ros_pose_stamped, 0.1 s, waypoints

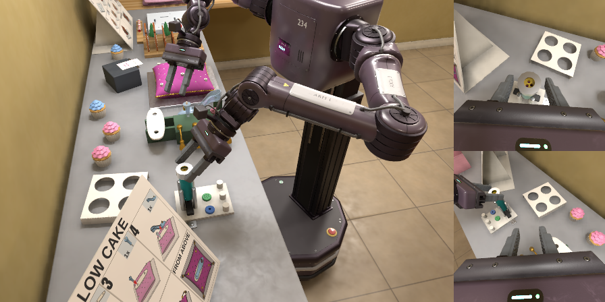R 506 -51 231, 59 43 -68, 59 -80 0, 36. L 590 163 143, 73 -9 -68, -12 -99 0, 58. Base. Camera 816 735 740, -39 -64 -66, -85 52 -1
right_pose: {position: {x: 0.5061, y: -0.0505, z: 0.2306}, orientation: {x: -0.871, y: -0.288, z: -0.378, w: 0.124}}
right_gripper: {position: 0.0358}
left_pose: {position: {x: 0.5896, y: 0.1633, z: 0.1434}, orientation: {x: 0.916, y: -0.053, z: 0.398, w: 0.024}}
left_gripper: {position: 0.0580}
base: {forward: 0.0000, left: 0.0000, turn_left: 0.000}

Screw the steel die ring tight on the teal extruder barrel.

right_pose: {position: {x: 0.5060, y: -0.0508, z: 0.2307}, orientation: {x: -0.871, y: -0.287, z: -0.379, w: 0.124}}
left_pose: {position: {x: 0.5931, y: 0.1630, z: 0.1431}, orientation: {x: 0.931, y: 0.136, z: 0.337, w: -0.031}}
base: {forward: -0.0002, left: 0.0000, turn_left: 0.000}
